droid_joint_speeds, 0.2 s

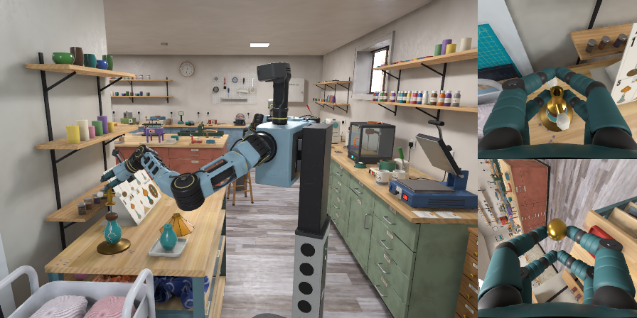R joints 75 107 -72 115 47 -62 -109, 456 -613 1148, 58 -57 -57, -34 47 -82, 19, tips 18 -18 131, 19 17 130, -19 6 127, -19 -6 127. L joints 44 56 -38 101 32 -61 135, 653 352 1078, 82 12 -56, 15 -99 1, 0, tips 19 4 131, 19 -9 131, -19 -15 131, -19 14 131. Torso joints 752. Base. Camera -315 1232 1441, 40 -89 -21, -91 -41 1

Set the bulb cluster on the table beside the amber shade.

[0.00, 0.00, 0.00, 0.00, 0.00, 0.00, 0.00, 0.96, 0.000, 0.000, 0.000, 0.000, 0.000, 0.000, 0.000, 0.000, 0.000, 0.000, 0.000, 0.000, 0.47, -0.10, 0.15, -0.03, 0.30, -0.50, -0.31, 1.00, 0.000, 0.000, 0.000, 0.000, 0.000, 0.000, 0.000, 0.000, 0.000, 0.000, 0.000, 0.000, 0.000, 0.000, 0.000, 0.00]
